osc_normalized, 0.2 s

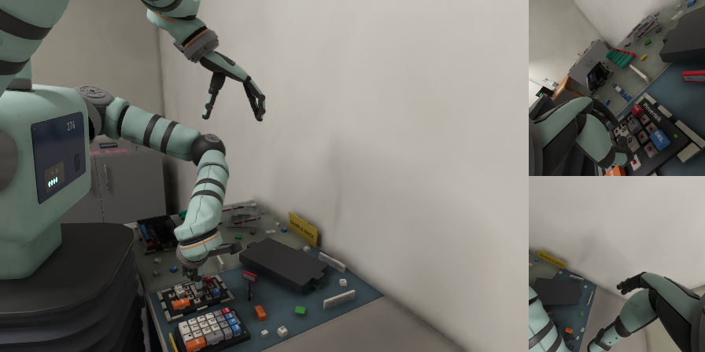R 405 3 1225, 0 0 -100, 100 0 0, 81, tips 13 -10 103, 18 89 104, 3 90 105. L 314 27 832, 3 1 -100, 43 -90 1, 13, tips 14 -21 91, 15 -55 92, 6 -37 55. Base. Camera 390 -612 1297, 12 95 -30, 99 -12 2

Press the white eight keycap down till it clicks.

[0.000, 0.000, 0.000, 0.000, 0.000, 0.000, -1.00, 0.000, 0.000, 0.000, 0.000, 0.000, 0.000, 0.000, 0.000, 0.000, 0.037, -0.048, 0.004, -0.012, -0.073, -0.001, 0.59, 0.000, -0.007, -0.005, 0.000, 0.000, 0.000, 0.000, 0.001, 0.011, 0.000, 0.000, 0.000]
